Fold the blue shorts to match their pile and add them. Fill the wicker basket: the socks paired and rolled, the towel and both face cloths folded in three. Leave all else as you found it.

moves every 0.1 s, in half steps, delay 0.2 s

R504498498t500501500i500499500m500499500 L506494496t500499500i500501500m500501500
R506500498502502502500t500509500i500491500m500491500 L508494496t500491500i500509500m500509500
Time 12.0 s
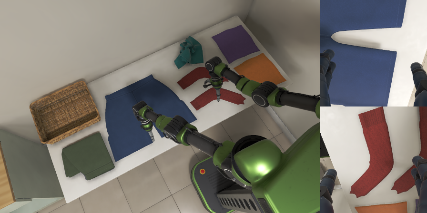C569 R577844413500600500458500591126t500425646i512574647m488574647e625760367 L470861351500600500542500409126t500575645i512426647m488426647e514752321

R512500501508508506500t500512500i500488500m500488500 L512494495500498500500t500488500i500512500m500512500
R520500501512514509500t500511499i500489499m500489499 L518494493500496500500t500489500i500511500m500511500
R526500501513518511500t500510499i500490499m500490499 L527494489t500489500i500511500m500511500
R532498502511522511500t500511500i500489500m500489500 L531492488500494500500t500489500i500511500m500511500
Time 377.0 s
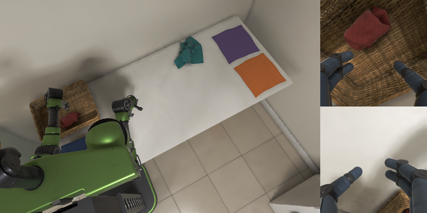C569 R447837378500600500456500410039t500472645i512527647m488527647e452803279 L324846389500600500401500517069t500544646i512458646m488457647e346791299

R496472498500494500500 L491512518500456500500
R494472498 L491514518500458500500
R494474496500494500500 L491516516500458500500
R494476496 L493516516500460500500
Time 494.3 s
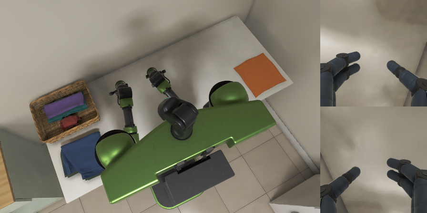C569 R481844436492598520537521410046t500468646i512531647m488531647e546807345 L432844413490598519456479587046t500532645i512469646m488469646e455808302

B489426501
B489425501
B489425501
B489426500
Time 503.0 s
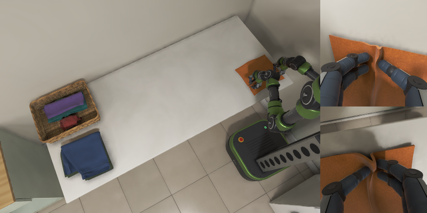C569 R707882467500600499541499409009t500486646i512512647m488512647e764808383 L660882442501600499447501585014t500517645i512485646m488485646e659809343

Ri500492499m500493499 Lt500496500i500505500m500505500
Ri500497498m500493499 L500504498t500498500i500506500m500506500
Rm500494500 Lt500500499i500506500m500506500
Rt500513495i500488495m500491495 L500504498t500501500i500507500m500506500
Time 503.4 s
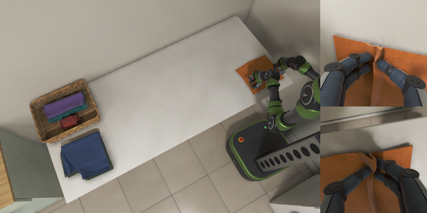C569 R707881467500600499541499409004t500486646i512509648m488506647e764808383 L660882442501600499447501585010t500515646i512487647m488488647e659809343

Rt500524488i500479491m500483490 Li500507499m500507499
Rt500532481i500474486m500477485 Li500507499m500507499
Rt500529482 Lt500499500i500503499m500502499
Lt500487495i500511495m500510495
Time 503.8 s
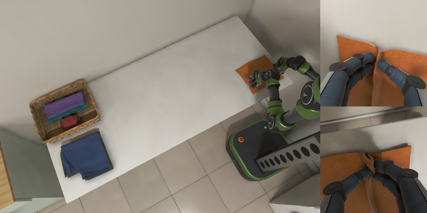C569 R707882466500600499541499409000t500489645i512505646m488504647e764808383 L660881442501600499447501585005t500515645i512493648m488494647e659809343

Lt500476488i500519490m500518490
Lt500469481i500525485m500525485
Lm500524486
Lt500471483
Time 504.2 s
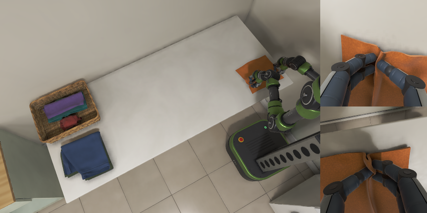C569 R707882467500600499541499409000t500490644i512504646m488503646e764808383 L660882442501600499447501585000t500513645i512496646m488497646e659809343

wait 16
R502494500 L498494496
R502484500 L498484498
R502468500502500500500 L498468500
R500454502 L498454502502500502500i500522487m500522487
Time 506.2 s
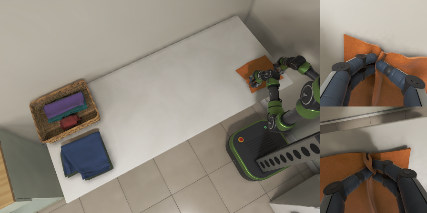C569 R707881467500600499541499409000t500490644i512504646m488503646e764808383 L660881442501600499447501585000t500512644i512497646m488498646e659809343

R498446502504500500500 L498444502504500502500
R498444504504500502500 L498442502504500502500
R498444506504500502500 L496444506504500502500
R496444508504500502500 L496446508504500504500
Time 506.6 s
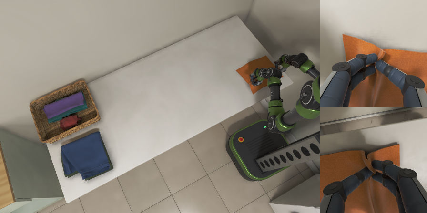C569 R707873467500600500541500409000t500490644i512504646m488503646e765808382 L660873442500600500447500585000t500511644i512498645m488498646e658809342

R493444512506500502500 L493446510504500504500
R493444514506500502500 L493444512506500502500
R493444514506500500500 L491444514506500502500
R493448514506500500500 L491448514
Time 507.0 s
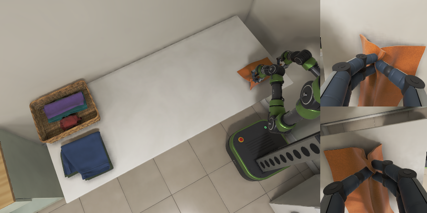C569 R706863469498600503540504409000t500490644i512504646m488503646e765808382 L659864444498600503447497585000t500511644i512498645m488498646e658809342

R493456512 L493458514504500502500
R493468510502500502500 L495468510
R496482506 L498480506502500502500
hold
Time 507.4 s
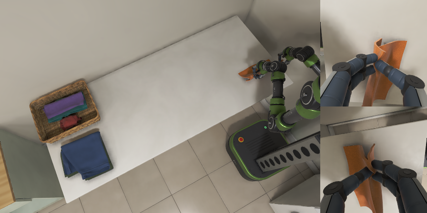C569 R705855472498600506540506409000t500490644i512504646m488503646e764808383 L657855447497600506447494585000t500511644i512498645m488498646e659809343

hold
hold
hold
L500500498
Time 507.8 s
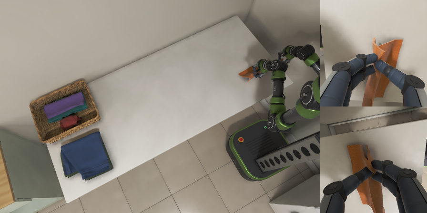C569 R704853473497600506540507409000t500490644i512504646m488503646e764809384 L657853448496600506447493585000t500511644i512498645m488498646e659809344

hold
hold
hold
hold
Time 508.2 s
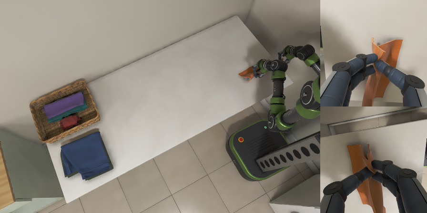C569 R704853473497600506540507409000t500490644i512504646m488503646e764809384 L657853448496600506448493585000t500511644i512498645m488498646e659809344

hold
hold
hold
hold
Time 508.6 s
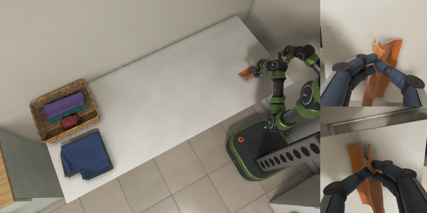C569 R704853473497600506540507409000t500490644i512504646m488503646e764809384 L657853448496600506447493585000t500511644i512498645m488498646e659809344

hold
hold
hold
hold
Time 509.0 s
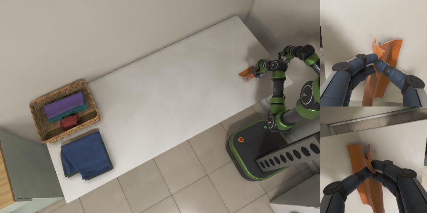C569 R704853473497600506540507409000t500490644i512504646m488503646e764809384 L657853448496600506448493585000t500511644i512498645m488498646e659809344

hold
R500496498502500500500 L500498498
R500492502 L498492502
R498484506 L498484506502500500500
R495474512504500500500 L495474510504500502500
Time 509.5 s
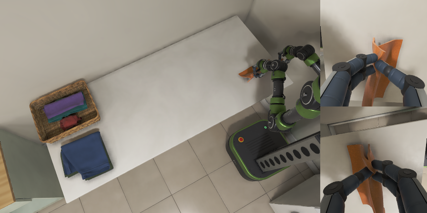C569 R704853473497600506540507409000t500490644i512504646m488503646e764809384 L657853448496600506448493585000t500511644i512498645m488498646e659809344

R493466514504500502500 L493466514
R489456517506500502500 L489456519504502504500
R487448523506500502500 L485446523506502504500
R482442527508500502500 L482442527508502504500
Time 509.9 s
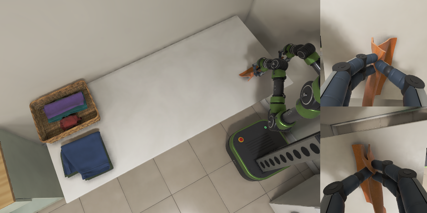C569 R704850474497600508540509409000t500490644i512504646m488503646e763809385 L656850449496600508448491585000t500511644i512498645m488498646e659809345

R480440527508500504500 L480440529508500504500
R478440529508500504500 L476440531508502504500
R476440529508500504500 L474440531508502504500
R472442529510500503500 L472442531510502505500
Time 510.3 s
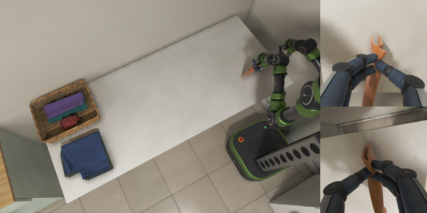C569 R701840479495599512540513409000t500490644i512504646m488503646e760809389 L653840454493599511449487585000t500511644i512498645m488498646e659809350

R470442526510500503500 L468444530510502505500
R468444526510500505500 L466444530510504507500
R467444526510500505500 L464444530510504507500
R467444526510500505500 L464444528508502506500
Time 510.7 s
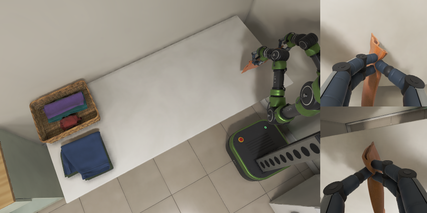C569 R696830485493598517540519410000t500490644i512504646m488503646e756809395 L648830460491598517450481585000t500511644i512498645m488498646e659808355

R465442524510500505500 L465444526508502504500
R467442522510500505500 L467442526510502505500
R469440522510500505500 L467440524510502505500
R469438520510500505500 L469440522510502505500
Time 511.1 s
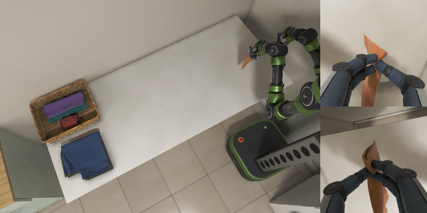C569 R690820490490597523539525411000t500490644i512504646m488503646e751808401 L642820466488597522453475584000t500511644i512498645m488498646e658807361

R471438520510502505500 L469440520510502505500
R471440518510502505500 L469440520508502506500
R473444517508500504500 L471442518508504506500
R475450513508500502500 L475448517508502504500
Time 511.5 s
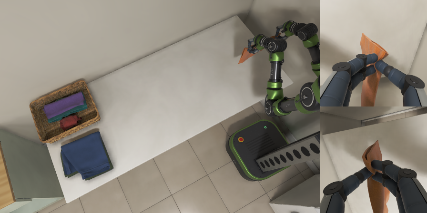C569 R684809494488595528538531413000t500490644i512504646m488503646e745807407 L636810471486595527454469583000t500511644i512499645m488498646e657806367

R479456511506500502500 L479456513508502502500
R486466507506500502500 L485466509
R490474503 L490474505504502502500
L494484502
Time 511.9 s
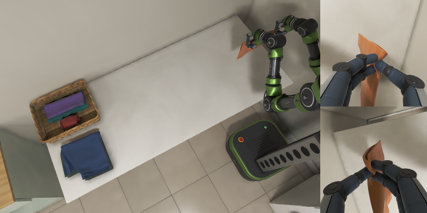C569 R679800497486593533537536414000t500490644i512504646m488503646e740805411 L631800474483593532457464583000t500511644i512499645m488498646e656805372

R498492500
hold
R502498498
hold
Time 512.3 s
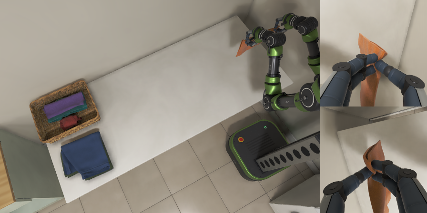C569 R678797498485593534537537415000t500490644i512504646m488503646e739804413 L629797475483593533458462582000t500511644i512499645m488498646e655804374

hold
hold
hold
hold
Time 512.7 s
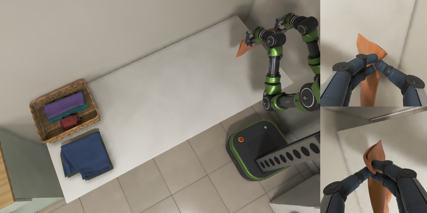C569 R678797498485593534537537415000t500490644i512504646m488503646e739804413 L629797475483593533458462582000t500511644i512499645m488498646e655804374

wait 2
B500502500
B501505500
B501509500
B502513500
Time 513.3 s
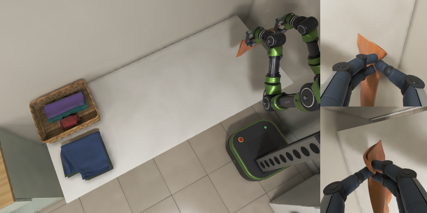C569 R678797498485593534537537415000t500490644i512504646m488503646e738804413 L629797475483593533458462582000t500511644i512499645m488498646e655804373

B502517500
B503520500
B503522500
B504525500
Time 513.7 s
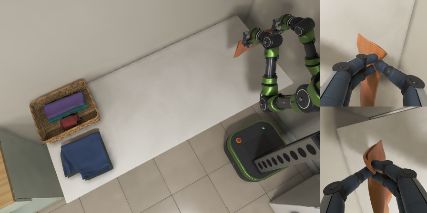C569 R672797496485593534537537415000t500490644i512504646m488503646e733804411 L623797473483593533458462582000t500511644i512499645m488498646e650804372

B504529499
B504532499
B505535500
B506538500
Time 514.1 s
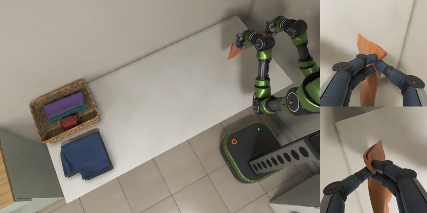C569 R661797493485593534537537415000t500490644i512504646m488503646e723804408 L612797470483593533458462583000t500511644i512499645m488498646e639804369

B506541500
B506544500
B506547499
B507549499
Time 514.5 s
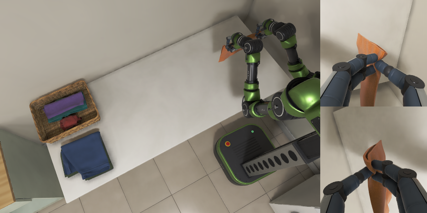C569 R644797488485593534537537415000t500490644i512504646m488503646e707804403 L596797465483593533458462582000t500511644i512499645m488498646e624804364

B507551500
B507554500
B508557499
B508558499
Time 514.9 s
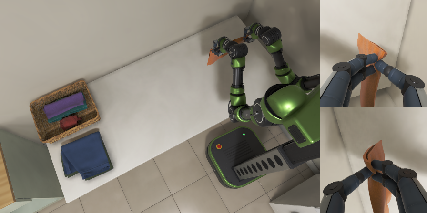C569 R624797481485593534537537415000t500490644i512504646m488503646e687804397 L575797459483593533458462583000t500511644i512499645m488498646e603804358

B508560500
B509562500
B510564499
B509566499
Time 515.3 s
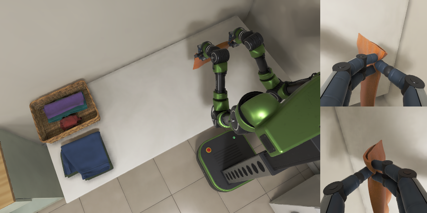C569 R599797474485593534537537415000t500490644i512504646m488503646e663804389 L550797451483593533458462583000t500511644i512499645m488498646e579804350

B509568499
B510569500
B510570500
B510571499
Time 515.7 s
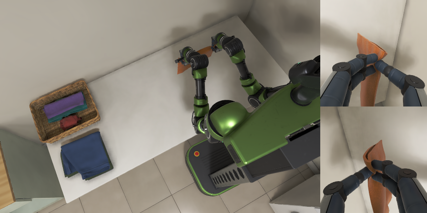C569 R572797465485593534536537415000t500490644i512504646m488503646e635804381 L523797443483593534458462583000t500511644i512499645m488498646e551804342

B510571499
B510572499
B510573500
B510574500
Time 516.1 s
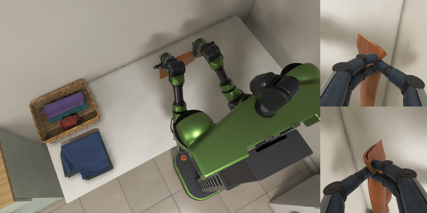C569 R542797456486593534536537415000t500490644i512504646m488503646e606804372 L493797434483593534458462583000t500511644i512499645m488498646e522804333

B510574499
B510574499
B510574499
B511574499
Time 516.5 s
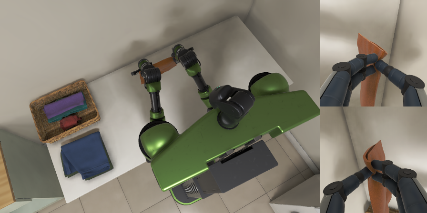C569 R511797447486593534536537414000t500490644i512504646m488503646e575804362 L462797425483593534459462583000t500511644i512499645m488498646e491804324

B511573499
B510572500
B510572500
B510572499
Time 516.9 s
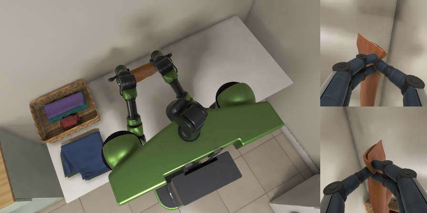C569 R481797438486593534536537414000t500490644i512504646m488503646e544804353 L432797416483593534459462583000t500511644i512499645m488498646e460804315

B510571499
B509569500
B509568500
B509567499
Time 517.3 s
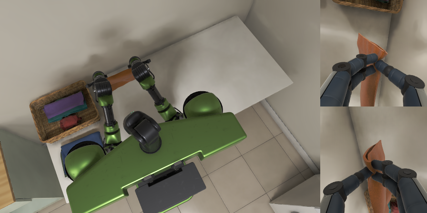C569 R451797429486593534536537414000t500490644i512504646m488503646e514804344 L402797407483593534459462583000t500511644i512499645m488498646e430804306

B509565499
B509563500
B509561500
B509560499
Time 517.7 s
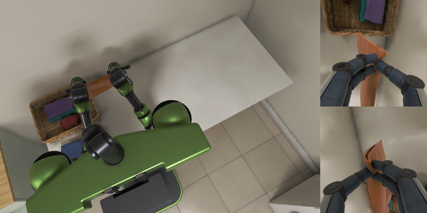C569 R423797421486593534536537414000t500490644i512504646m488503646e486804335 L374797399484593534459462583000t500511644i512499645m488498646e402804297

B508558499
B508555499
B507553500
B507551500
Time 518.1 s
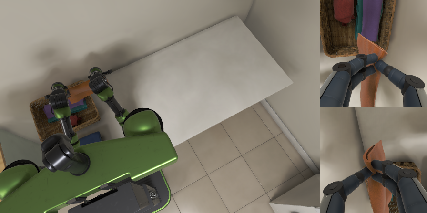C569 R398797414486593534535537414000t500490644i512504646m488503645e461804328 L349797392484593534459462583000t500511644i512499645m488498646e377804290

B507548500
B506545499
B506543499
B506540500
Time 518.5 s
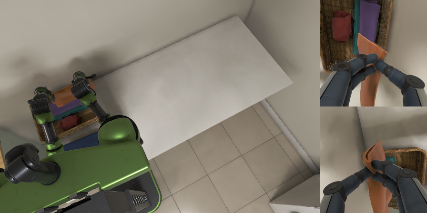C569 R378797407486593535535537414000t500490644i512504646m488503645e439804322 L329797385484593534459462583000t500511644i512499645m488498646e355804284

B505537500
B504534500
B504531500
B504527500
